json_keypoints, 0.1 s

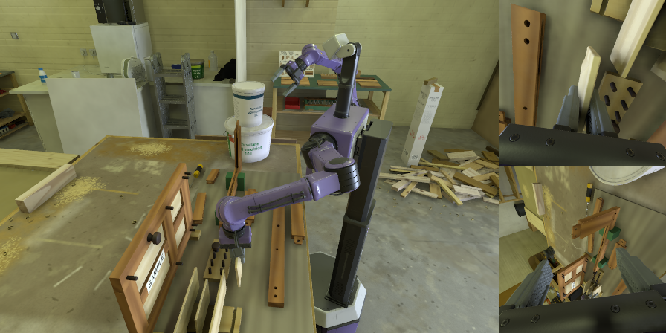R 375 -58 468, 46 59 -66, -45 -49 -75, 94. L 156 688 124, -3 -9 -100, 88 47 -7, 16. Base. Camera -210 1252 866, 43 -75 -51, -87 -50 0
{"right": {"points": [319.3, -128.3, 547.5, 400.5, -29.7, 510.9, 349.5, -85.3, 425.5]}, "left": {"points": [158.9, 698.8, 243.7, 171.7, 696.5, 123.0, 139.9, 679.3, 125.4]}, "base": [0.0, 0.0, 0.000]}

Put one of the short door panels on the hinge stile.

{"right": {"points": [319.5, -128.6, 547.1, 400.7, -30.0, 510.6, 349.7, -85.5, 425.1]}, "left": {"points": [193.9, 640.5, 251.0, 199.4, 630.0, 131.2, 182.1, 620.2, 132.9]}, "base": [0.0, 0.0, -0.001]}
